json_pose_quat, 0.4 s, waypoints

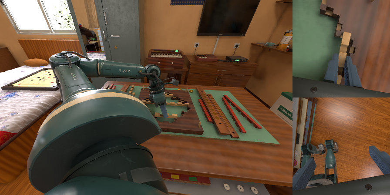R 350 -329 1141, 0 0 -100, 0 -100 0, 110. L 308 401 863, 21 -31 -93, -49 -85 17, 13. Base. Head 66 35. Camera 65 80 1230, 34 75 -57, 91 -41 0
{"right": {"position": [0.350, -0.329, 1.141], "rotation": [0.000, -1.000, 0.000, 0.000], "gripper": 0.110}, "left": {"position": [0.308, 0.401, 0.863], "rotation": [0.127, 0.952, -0.238, 0.145], "gripper": 0.013}, "base": [0.000, 0.000, 0.000], "head": [1.149, 0.607]}

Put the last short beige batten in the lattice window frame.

{"right": {"position": [0.350, -0.329, 1.142]}, "left": {"position": [0.310, 0.402, 0.860], "rotation": [0.126, 0.953, -0.237, 0.140], "gripper": 0.007}}
